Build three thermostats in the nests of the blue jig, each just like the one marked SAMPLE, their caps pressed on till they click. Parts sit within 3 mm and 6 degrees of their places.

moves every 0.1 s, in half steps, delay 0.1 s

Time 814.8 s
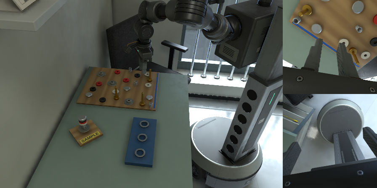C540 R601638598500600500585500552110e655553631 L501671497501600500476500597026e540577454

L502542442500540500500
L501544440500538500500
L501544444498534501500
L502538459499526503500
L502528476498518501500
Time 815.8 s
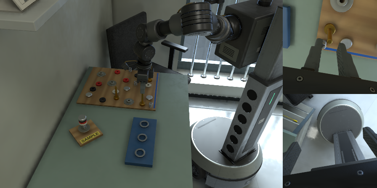C540 R601638598500600500585500552110e655553631 L502684480500600500513500599026e543582448

hold
L500514500
L500532500
L498558501
L497572499
L500566500
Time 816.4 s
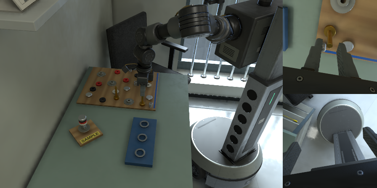C540 R601638598500600500585500552110e655553631 L501694480500600500513500599026e539587448

L502548499
L503524501
L500510500
hold
hold
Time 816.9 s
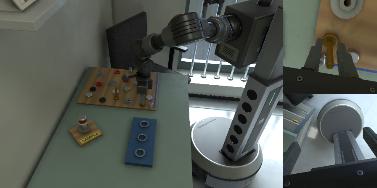C540 R601638598500600500585500552110e655553631 L501701480500600500513500599026e536591449

hold
L502500499500500500474
hold
hold
hold
hold
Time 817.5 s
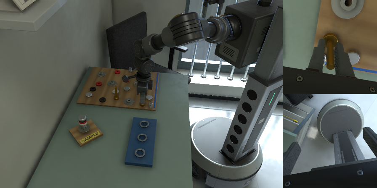C540 R601638598500600500585500552110e655553631 L502701480500600500513500599009e536591448

hold
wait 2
L500490494
L500480483
L498472456
L498470430
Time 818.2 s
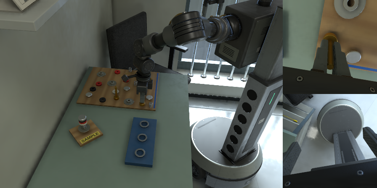C540 R601638598500600500585500552110e655553631 L501697475500600500513500599009e539588448

L495472408e549480477
L495476395
L495482389
L495484389
L496486391498500501500
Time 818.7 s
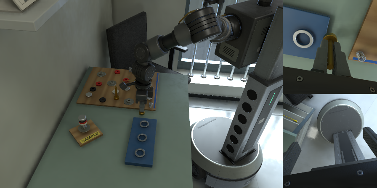C540 R601638598500600500585500552110e655553631 L500692449500600501513499599009e549584443

L495488389
L497492388
L496494386
L497496388
L495496389
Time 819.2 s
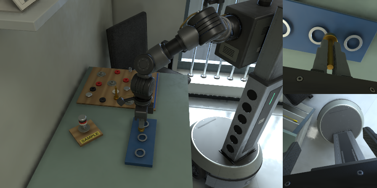C540 R601638598500600500585500552110e655553631 L499691424500600500513500599009e550586442

L496500397
L495504408
L497510435
L497510458
L500506483
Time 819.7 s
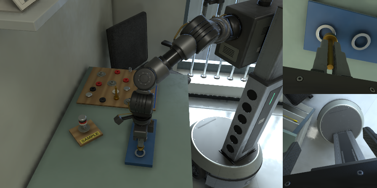C540 R601638598500600500585500552110e655553631 L498692404500600500513500599009e545593442

hold
hold
L500500500
L500500500
L500504500501500504500
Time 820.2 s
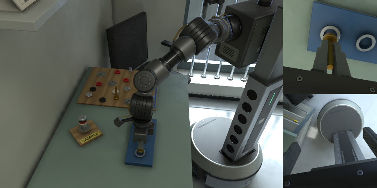C540 R601638598500600500585500552110e655553631 L498693403500600500513500599009e545594441

L501508502502500512500
L501510502503500518500
L504510499501500521500
L502510499502500516500
L503508501
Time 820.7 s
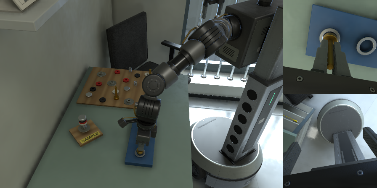C540 R601638598500600500585500552110e655553631 L499695403487599501513500599009e554594436

L501506502
L504502500
L504502499
L504502499499500498500
L500506500499500492500
